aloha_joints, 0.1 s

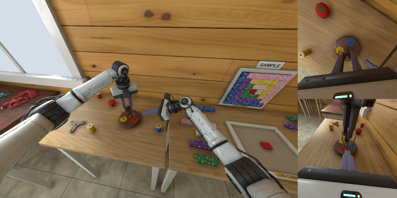R joints 46 3 -39 61 -102 65 -62, 562 123 77, 7 85 -53, 100 -8 1, 0. L joints 66 29 -55 75 -117 105 72, 560 226 101, 1 0 -100, 60 -80 0, 25. Torso joints 369. Base. Camera 153 16 548, 75 15 -64, 19 -98 0
[1.149, 0.514, -0.953, 1.307, -2.050, 1.826, 1.260, 0.20, 0.807, 0.055, -0.681, 1.069, -1.778, 1.129, -1.082, 0.00, 0.369, 0.000, 0.000, 0.000]

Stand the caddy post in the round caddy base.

[1.139, 0.508, -0.956, 1.298, -2.053, 1.816, 1.273, 0.15, 0.806, 0.056, -0.681, 1.070, -1.779, 1.129, -1.081, 0.00, 0.369, 0.000, 0.000, 0.000]
